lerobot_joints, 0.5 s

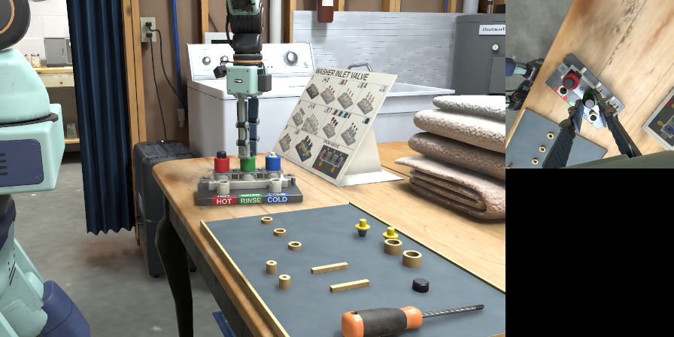R joints -5 53 43 92 136 -53 105, 478 304 872, 0 -1 -100, 66 76 -1, 30. Torso joints 375. Camera 160 -765 1112, 28 93 -25, 96 -29 0
{"j1.pos": -5.2, "j2.pos": 53.4, "j3.pos": 43.2, "j4.pos": 91.9, "j5.pos": 136.3, "j6.pos": -53.2, "j7.pos": 105.4, "grip.pos": 22, "t1.pos": 374.7}

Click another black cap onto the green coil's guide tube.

{"j1.pos": -4.7, "j2.pos": 52.0, "j3.pos": 44.2, "j4.pos": 91.7, "j5.pos": 137.4, "j6.pos": -54.8, "j7.pos": 104.7, "grip.pos": 22, "t1.pos": 374.8}
